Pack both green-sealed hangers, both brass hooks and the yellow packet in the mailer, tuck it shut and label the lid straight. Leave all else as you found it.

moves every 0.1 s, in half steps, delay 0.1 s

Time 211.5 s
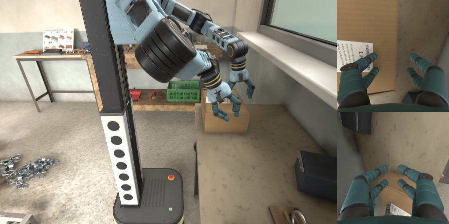C529 R556593409550587496414550508021t518482631i519518631m481519631r481481631e499520345 L582598461518598498598481491068t519542631i519458631m481459631r481542631e541524529

L394496527502514520500i500499500
L388506527505514524500
L400512524505514522500
L418520518504512520500
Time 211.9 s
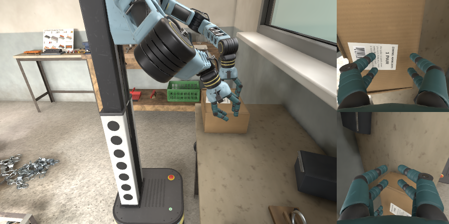C529 R556592409550587496414550508021t518482631i519518631m481519631r481481631e498520345 L567597464509600498598491484070t519543631i519457631m481457631r481542631e540524536

L447528512
L469532508
L486526504
hold
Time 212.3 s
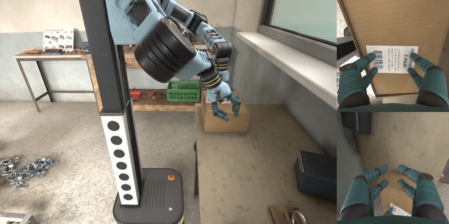C529 R556593409550587496414550508021t518482631i519518631m481519631r481481631e498520345 L559602466502600500598498479070t519543631i519457631m481457631r481543631e539526538

L496506502500492500500
L496506502498486500500
L498504502498480502500
L498504504500478502500
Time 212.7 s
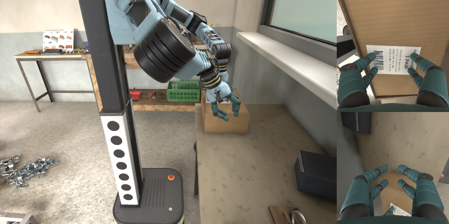C529 R556593409550587496414550508021t518482631i519518631m481519631r481481631e499520345 L558602466503600499599497483071t519544631i519457631m481457631r481543631e538527538

L498504504500482502500r500501500
hold
hold
hold
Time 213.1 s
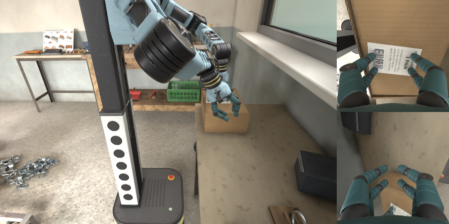C529 R556593409550587496414550508021t518482631i519518631m481519631r481481631e499520345 L558602466503600499600497491072t519544631i519457631m481457631r481543631e538527538

Lt500498500
Lt500498501
hold
Lr500501501
Lt500497500
L498508504
L498510504r500499500
L498512504
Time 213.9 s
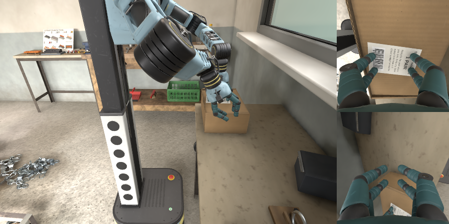C529 R556592409550587496414550508021t518482631i519518631m481519631r481481631e499520345 L558602466503600499600497492071t518543631i519457631m481457631r481543631e538527538

L498514504
L498514504500496504500
L498514504500492504500t501498501
L498514504500490504500
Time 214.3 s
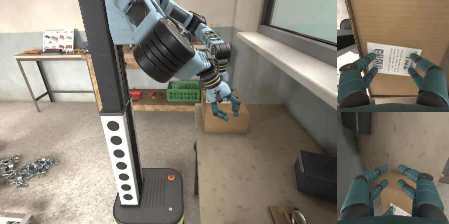C529 R556592409550586496414550508021t518482631i519518631m481519631r481481631e499520345 L558603466504600499600496493070t518543631i519457631m481457631r481543631e538527538

L499514506500486504500
L499514506501486506500i500501500
L499514508499484506500
L499514508499486506500
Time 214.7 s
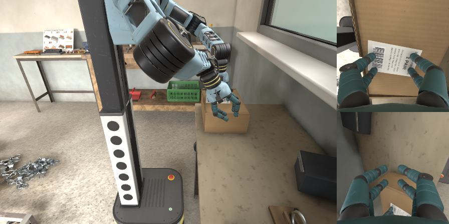C529 R556593409550587496414550508021t518482631i519518631m481519631r481481631e499520345 L558603465504600500600496498070t519543631i519457631m481456631r481543631e538528538

L499514508499486506500
hold
hold
Lr500501500
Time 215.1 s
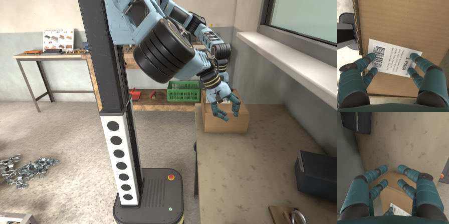C529 R556592409550586496414550508021t518482631i519518631m481519631r481481631e499520345 L559603465504600499600496504070t519543631i519457631m481456631r481542631e537528538

hold
hold
Rt500488501i500513500m500512500r500488500 L499480506m500501500
Rt500485501i500515500m500514500r500486500 L499446510i500500501
Rt500488500m500512500r500488500 L505424528
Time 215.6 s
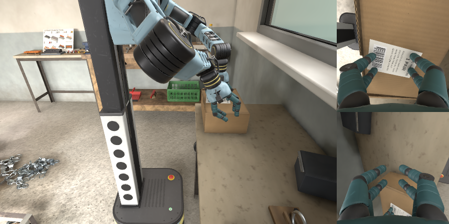C529 R556593409550587496414550508032t518475631i519524632m481524631r481476631e499520345 L558602466503600500600497505069t519542632i519457631m481457631r481543631e537528538

L508420551t500501499
L512440585500500500500
L518458617i500500499
L525474640t499501500
